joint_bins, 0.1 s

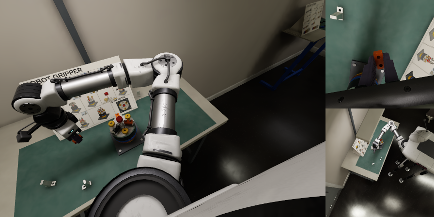R joints 32 99 -86 124 100 -88 -37, 580 201 998, 0 0 -100, 78 63 1, 15. Torso joints 685. Base. Head -21 51. Camera 241 -27 1471, 59 -22 -78, -36 -93 0

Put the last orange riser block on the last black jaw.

144 127 134 135 131 124 118 1 128 128 128 128 128 128
